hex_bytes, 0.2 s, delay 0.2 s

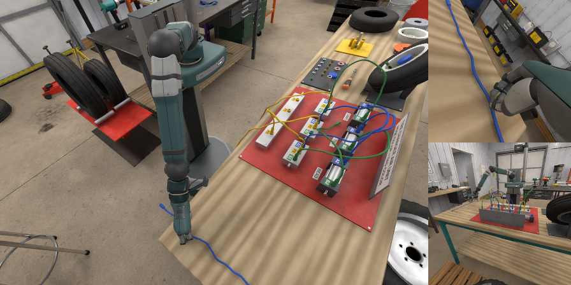R -147 700 167, 0 98 -18, -1 -18 -98, 4, tips 15 38 124, 24 56 125, 6 56 125. Base. Camera 1570, -7 78 62, 100 8 0

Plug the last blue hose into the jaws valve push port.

800800800800800800E46800800800800800800800800800800800800
